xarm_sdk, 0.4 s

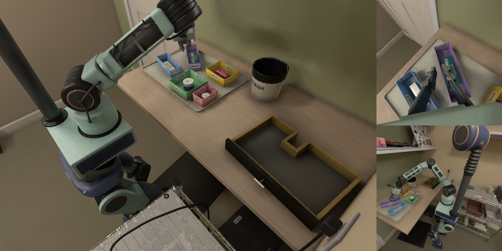R 612 229 98, 39 41 -83, 77 -63 5, 19. Base. Camera -81 -650 712, 41 54 -73, 75 -65 -7
arm.set_servo_cartesian([612.0, 229.0, 97.6, 176.6, -34.2, 52.6])
arm.set_gripper_position(115)
base.move(0.0, 0.0, 0.0)

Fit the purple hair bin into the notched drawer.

arm.set_servo_cartesian([617.2, 227.8, 92.6, 176.1, -36.0, 56.8])
base.move(0.0, -0.1, 0.0)
